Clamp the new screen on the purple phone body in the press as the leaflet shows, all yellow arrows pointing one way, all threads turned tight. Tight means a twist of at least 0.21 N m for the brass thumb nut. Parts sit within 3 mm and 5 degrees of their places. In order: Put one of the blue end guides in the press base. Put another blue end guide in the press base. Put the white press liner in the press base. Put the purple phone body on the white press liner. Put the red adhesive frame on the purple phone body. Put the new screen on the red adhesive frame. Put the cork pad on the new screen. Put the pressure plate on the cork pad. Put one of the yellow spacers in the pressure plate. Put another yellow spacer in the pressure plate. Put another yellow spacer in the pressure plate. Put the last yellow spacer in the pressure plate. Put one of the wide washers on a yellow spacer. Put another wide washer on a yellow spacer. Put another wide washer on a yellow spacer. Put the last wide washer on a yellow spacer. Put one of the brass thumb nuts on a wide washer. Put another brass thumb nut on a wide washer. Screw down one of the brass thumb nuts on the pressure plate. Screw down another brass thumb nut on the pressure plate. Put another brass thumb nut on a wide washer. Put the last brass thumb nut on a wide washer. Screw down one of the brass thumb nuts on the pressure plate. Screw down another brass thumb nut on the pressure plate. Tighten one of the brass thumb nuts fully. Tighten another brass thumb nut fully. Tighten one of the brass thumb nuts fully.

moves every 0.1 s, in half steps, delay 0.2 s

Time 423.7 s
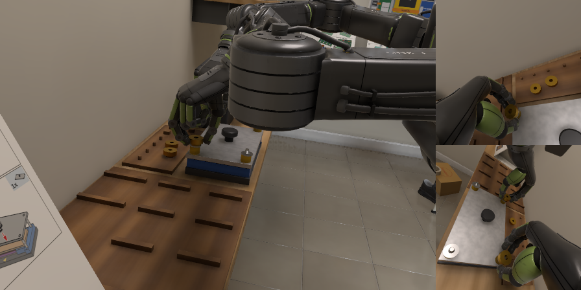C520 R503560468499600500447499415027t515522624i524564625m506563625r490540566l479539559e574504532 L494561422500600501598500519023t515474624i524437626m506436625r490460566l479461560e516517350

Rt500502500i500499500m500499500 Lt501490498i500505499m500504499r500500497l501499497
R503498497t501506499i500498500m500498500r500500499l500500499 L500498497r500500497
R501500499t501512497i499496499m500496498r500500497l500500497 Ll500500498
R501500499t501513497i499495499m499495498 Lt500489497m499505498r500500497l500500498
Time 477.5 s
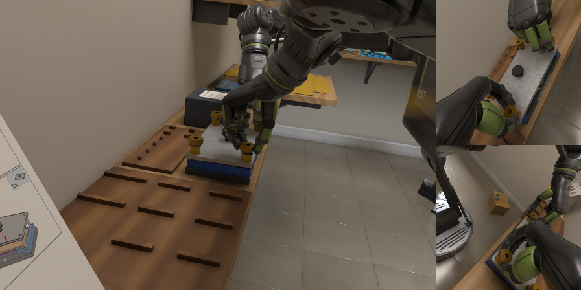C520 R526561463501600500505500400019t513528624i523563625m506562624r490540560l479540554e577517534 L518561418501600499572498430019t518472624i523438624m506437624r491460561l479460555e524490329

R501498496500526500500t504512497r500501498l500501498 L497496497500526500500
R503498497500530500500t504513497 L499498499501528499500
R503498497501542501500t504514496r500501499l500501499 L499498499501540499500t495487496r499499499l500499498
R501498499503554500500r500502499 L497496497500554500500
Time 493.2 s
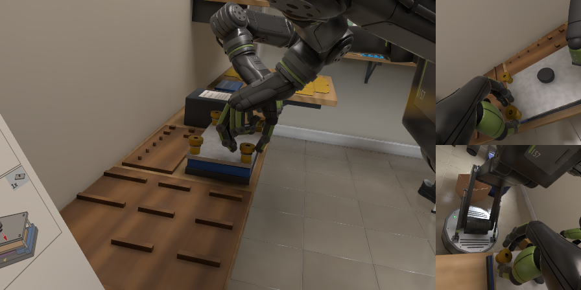C520 R526561463501600499578499437032t515524624i524570625m506570625r490540566l478539559e561520522 L517561417501600500600499507032t515477624i524430625m506430625r490460566l478461559e519488350

Rt500499500m500495500 Lt500501500i500504500m500505500
Rt500505499i500498500m500499500 L501498499i500504500
Rt500510497i499495499m500498498r500500498l501500498 L501498499t500498500i500499500m501500500
Rt501514496i499493498m500497497r500500497 Lt501493499i500500499m500501499r500500499
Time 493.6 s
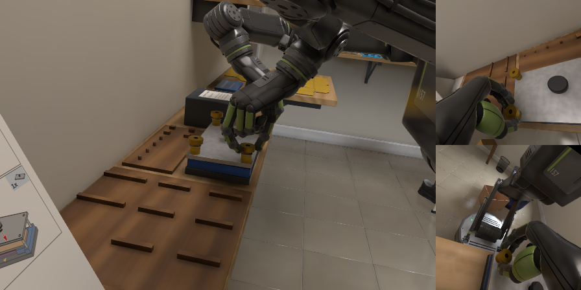C520 R526561463500600500589500455023t515526625i524564625m506564625r490540566l478539559e557519519 L517561417501600500596499528025t515475625i524435625m506436625r490460566l478461559e519489356

Rt500510497i499495498m500497498l501501497 Lt501492498i500501499m500502498r500500497l501500497
Rt500511497i499494498m500496499r500500497
Rt500512497r500500497l501501498 L503498497i500502500m500504499r500500497
Rl500500498 Lt500494499r500500497l500500498
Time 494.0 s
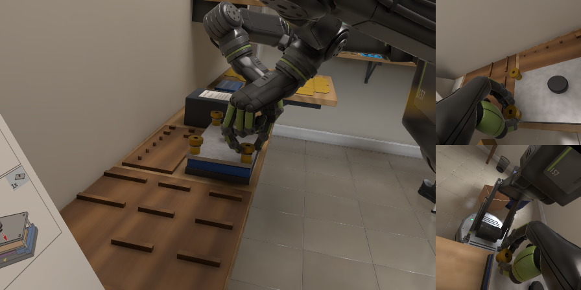C520 R526561463500600500589500455021t516528624i524563625m506564624r490540563l479539557e557519519 L517561417501600500596499527022t515473624i524436624m506436625r490460565l479461559e519489356

Ri499493499r500500497l500500498 Lt500493499i499502500m500505499l500500498
Rl500500498 Lt500491498i499503499m500505498r500500497l500499498
Lt500490498m500506498r500500497l501499498
Rt500513497r500501498l500501498 Li500504499l501499498
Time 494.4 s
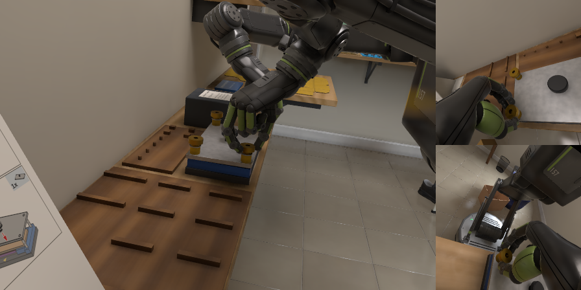C520 R526561463500600500589500455021t515528624i524563625m506563624r490540560l479540554e557519519 L517561417501600500596499527021t515473624i523437625m506437625r490460561l479461555e519489356

Ri499493498r500501498 Lr500499498l500499498
hold
Rm500496499r500501499l500501499
Rt501514497 Lr499499499l500499499
Rr499501499
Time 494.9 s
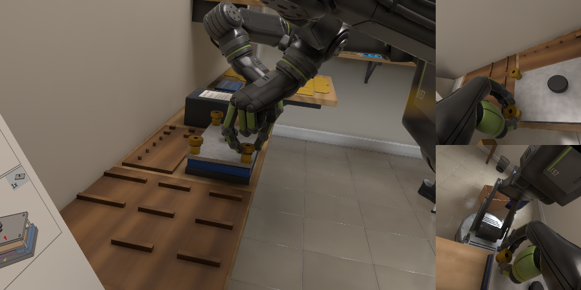C520 R526561463500600500589500455020t515528624i524563626m506563625r490541557l478541552e557519519 L517561417501600500596499527021t515472624i524437625m506437625r490459558l479459552e519489356

Rr499501499
Rt500515496i499492497 Lr500499499
Rr500501499
hold
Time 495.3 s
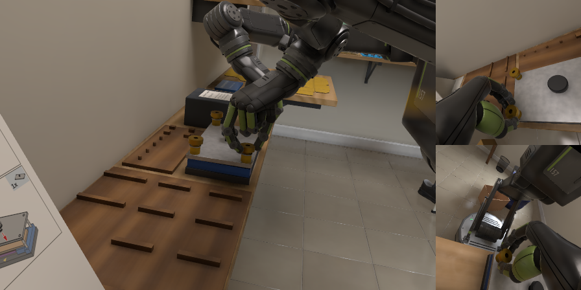C520 R526561463500600500589500455020t516528625i524563626m506563625r490542556l478542551e557519519 L517561417501600500596499527021t515472624i524437625m506437625r490458557l478458551e519489356

hold
hold
hold
hold
hold
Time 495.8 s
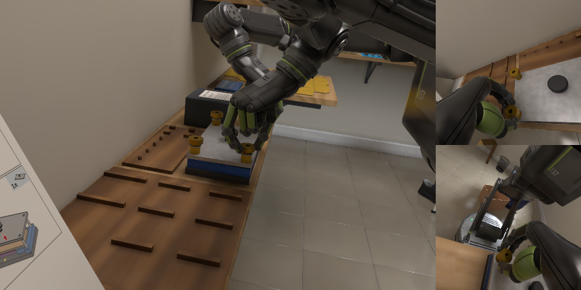C520 R526561463500600500589500455020t515528625i524562625m506563625r490543556l478542551e557519519 L517561417501600500596499527021t515472624i524437625m506437625r490458556l478458551e519489356

hold
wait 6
R503498497501506499500 L503498497500504500500
R503498497501520499500 L501498499500516500500
R501498496500552500500 L501498499500550500500
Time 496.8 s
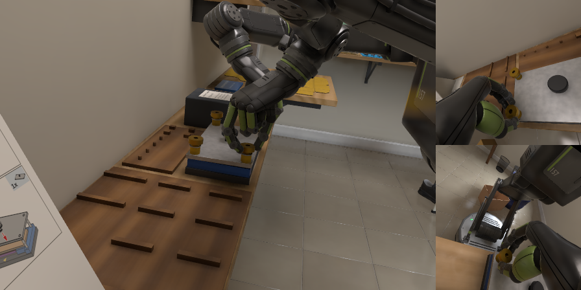C520 R526561463500600500589500455020t515528625i524562625m506563625r490543556l478542551e557519519 L517561417501600500596499527021t515472624i524437625m506437625r490458556l478458551e519489356

R500498497501584501500t502514496e553500549 L501498499500584500500e509498416
R500498497501604501500 L501500499501606499500
R500498497500606500500 L501500499503608500500t500489497i499504499m500506498r500499499e524512389
R500498497499578499500t504514496m500495498 L501498499501578501500t500487497i499505499m500507498
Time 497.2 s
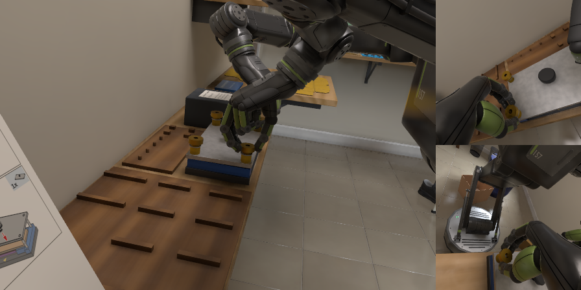C520 R526561464500600501567500425020t514528624i525562625m506564625r490543556l478542551e564519525 L517561417501600499600499492020t515472624i524438625m506437625r490458556l478458551e520489347

R500498497499548499500 L501498499501546501500t500486496m500508497
R500498497500532500500 L500498497501532499500i499506498
R500498497501528501500 L500498497501528499500t499491498i499503499m500506498
R500496497500526500500e520490511 L501498499500526500500e507500482
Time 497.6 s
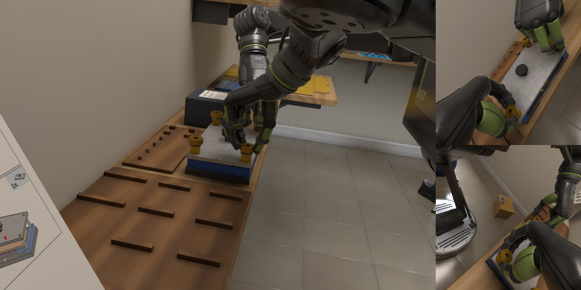C520 R526561463501600500514500401020t515528624i525562625m506563625r490543556l478542551e576519533 L518561418501600499578499438020t516472624i524438625m507437625r490457556l478458551e523491330

R500496497500526500500 L501498499500526500500t498491498e508488486
R500498497500528500500 L501498499501528499500
R500498497500528500500 L503500497501528499500e508492486
R499498499501538501500 L503500497500538500500
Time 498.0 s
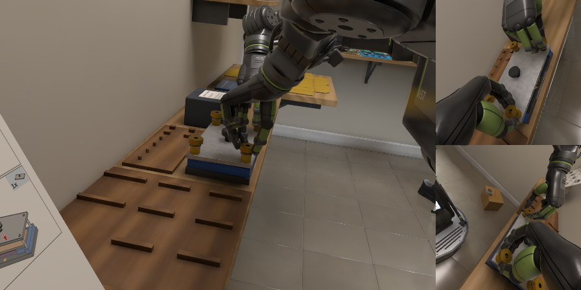C520 R526561463501600500493500400020t515528624i525562625m506563625r490543556l478542551e580518536 L518561418501600499563499423020t516473625i523438625m507437625r490457556l478458551e525490326

R499498499501552501500 L503500497500552500500
R499498499501560501500 L503500497500560500500t499489497i500504499
R499498499500562500500 L501498499503564500500t499487497e496536490
R499498499500566500500 L501498499501566499500t499486496i499505498m499508497e487572487
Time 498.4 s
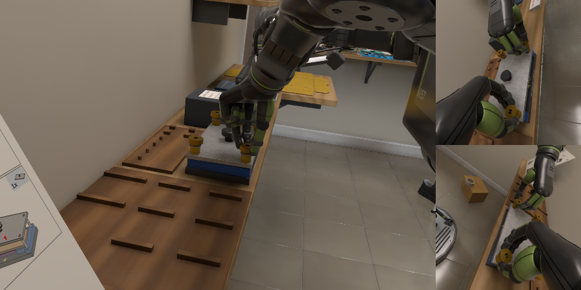C520 R526561463501600500464501407020t516527624i525562625m506563625r490543556l478542551e585516538 L518561418501600499538499408020t515473625i523438625m507437626r490457556l478458551e527489323

R499498499503570500500 L501498499501570499500t499487497i499504499m499507498e482592499
R499498499503570500500e494506497 L501498499501572501500m499507497e482594513
R500500500503580500500e477532489 L503498497501582501500e476584533
R500500500503592500500t503514496i498494498m500498499 L503500497500592500500
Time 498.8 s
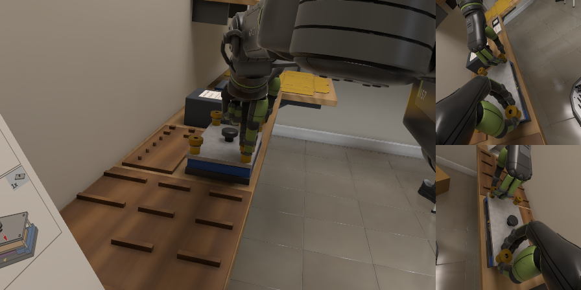C520 R526561463502600500425501434020t515527624i524561625m506563624r490543556l478542551e589515540 L518561418501600499490499400020t515472624i523438625m506437626r490457556l478458551e524502322

R499498501501576501500t502506499i499497499m500499500 L503500500501574499500t500495499i500502499m500503499
R500498500501542501500t500499500i500501500m500501500 L503498500500542500500t500501500i500499500m501500500
R500498500501512501500t500498500i501503500m500503500 L503498500499514501500t500503500i500497500m500497500
R500498500501494499500t501496500i501505500m500505500 L501498499499494501500t499504500i500495500m500495500
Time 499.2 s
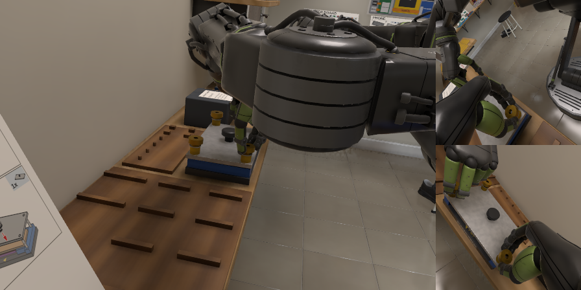C520 R526561463501600499401501487021t515526624i524561625m506563624r490543556l478542551e582520537 L518561417501600500437501423020t516472625i524438625m506437625r490457556l478458551e520514330

R500498500501464499500i500507500m500506500r500499502l500499501 L501500499499462501500t499505500i500494501m500492500r500501502l500501501
R501498499500428500500m500504501r500498506l500499503 L500500497499428501500t499503499m500495500r500502506l500500503e519480449
R504498499500414500500i499504501m500503501r500499505l500499504e543486519 L501498499501414501500t500500499r500501505l500501504e525454449
R503496500499420501500t500501500r500499503l501497504 L503496500501420501500t500499500i500499500r500501503l501503504e522428460
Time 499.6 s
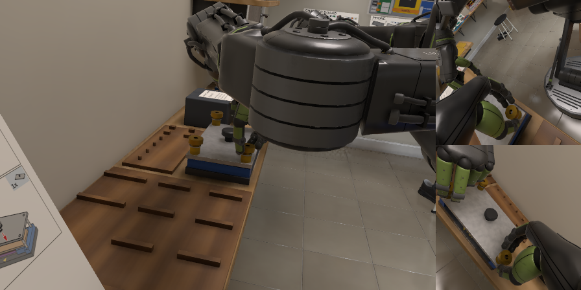C520 R525561463502600499402501481030t515522625i525566625m506567624r490542556l478542551e583520537 L518561418501600499441499419030t515477625i524433625m506432626r490457556l478458551e520514330

R501498499499426501500r500500502l501499505 L500496500500428500500t500499500r500502504l501502505e518416481
R501498499497430500500r500500502l501499504 L499496499500430500500i500499500
R501498499497434500500r500500502 L500498497500432500500r500501503e511446500
R501498499499434501500r500500502 L501498499500434500500r500500502l500500501
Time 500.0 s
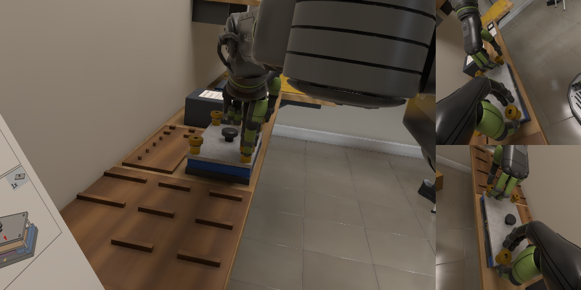C520 R526561463501600501429501429033t516522625i524570626m506570625r490541562l478539556e589517540 L518561418501600499496499400032t515477624i524431626m506429625r490460562l479461556e525500321

R503498497499434501500r500500502l500500501 L501498499500436500500l500500501e499474516
R503498497500428500500r500500502 L501498499500430500500r500499501
R501498499500420500500 L501498499500420503500
R501498499499414501500r500499501 L500498500500412503500
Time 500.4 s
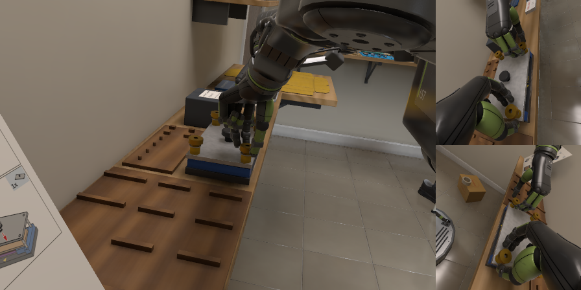C520 R526561463501600500472500404033t516523625i524570626m506570625r490541564l479539559e584519538 L518561417502600499544498410032t515477624i524430626m506429625r490461565l479461559e526492323

R504498499499402501500e429504456 L500498500500400500500e472488584
R504500499501390501500e420490445 L500498500500390500500
R503498500501390501500 L501498499499390501500
R503498500500402500500t499506500i500494500m500495500e435492443 L503498497497400500500t500496500i500506500m501505500e486496601
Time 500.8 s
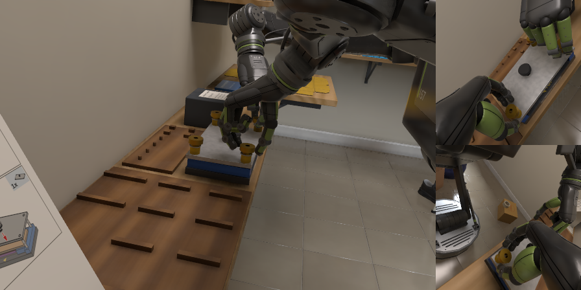C520 R526561463501600500536500407033t516523625i524570626m506570625r490540566l478539560e571522530 L517561417502600500590498456032t515477624i524430626m506429625r490460566l479461560e522490335

R501498499500434500500 L503498497497432500500
R501498499501468501500t500506500i500493500m500495500e480490481 L504498499497468500500t500496500i500506500m500505500
Rt500501500i500498500m500497500 L504498499499488499500t500501500i500504500m500505500
Rt500506498i499497499m500498499l500500499 Lt500497499i500503499m500502499
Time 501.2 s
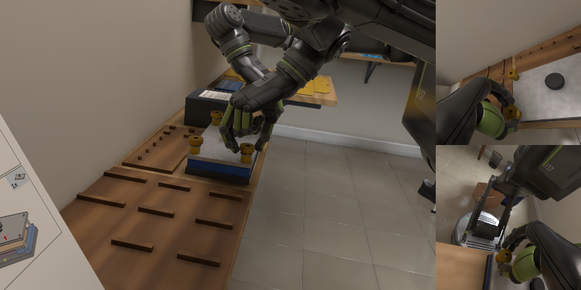C520 R526561463501600500587499451025t515526625i524566626m506567626r490540566l479539560e558520519 L517561417501600500597499523027t515475624i524434626m507433625r490460566l479461560e519489354

R503498497500500500500t501512497i499495498m500496498r500500497l501500497 L501498499500500500500t501491498i499505498m500503498r500500498l500500498
Rt501516495i499493497m499495497 Lt501486496i499507497m500504497r500500497l501500497
Rt501515496r500500497l501501497 Lt501487497
R503498497500506500500t501516496i499493498m500495498r500500497l501501497 L503498497500506500500t501487497i499507498m500505499r500500497l501499497
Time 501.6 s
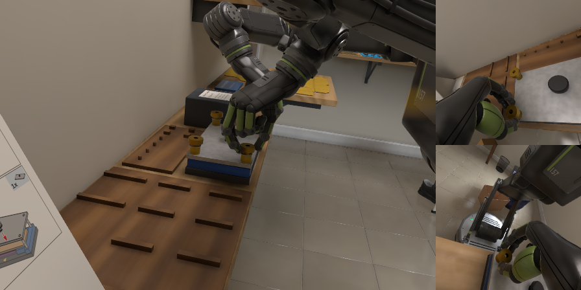C520 R526561463500600500589500455022t515527624i524564626m506564625r490540565l479539559e557519519 L517561417501600500596499528022t515474624i524437625m506437625r490460565l478461559e519489356

R503496497501520499500 L501498499500516500500r500500497
R503496497503552500500t502515496m500496499r500500497l500500498e527494529 L501498499500550500500l500500498
R501498496501586501500r500500497l500500498 L501498499501584499500r500500497l500500498e510498418
R500498497500606500500 L501498499501604499500
